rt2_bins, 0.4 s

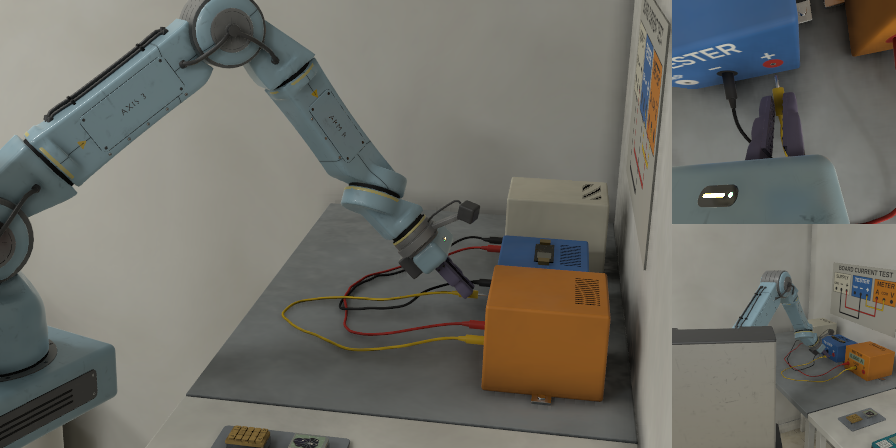R 542 -457 846, 24 -67 -71, -94 -34 0, 10. Base. Camera -850 -1083 1417, 82 50 -30, 52 -85 1

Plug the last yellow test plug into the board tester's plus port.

0 128 127 127 128 128 128 254 128 128 128
